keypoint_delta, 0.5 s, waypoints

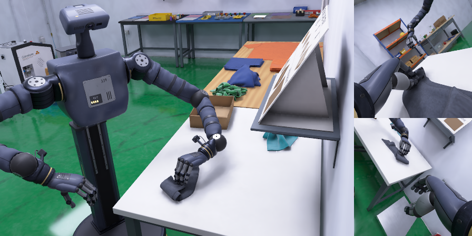R -362 668 832, 17 98 2, 98 -17 13, 52, tips 15 13 125, 21 80 125, 4 80 125, -13 81 122, -27 83 109. L -52 742 1018, -48 79 -38, 63 61 48, 0, tips 14 -43 124, 22 -50 125, 4 -49 126, -13 -47 122, -28 -49 109. Base. Camera 1575, -3 42 91, 100 8 0

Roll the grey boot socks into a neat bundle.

R500500500505500501497501499t500500500i500500500m500500500r500500500l500500500 L500500500509508507491491493t501511500i500488500m500488499r500486500l500485500 B500500500
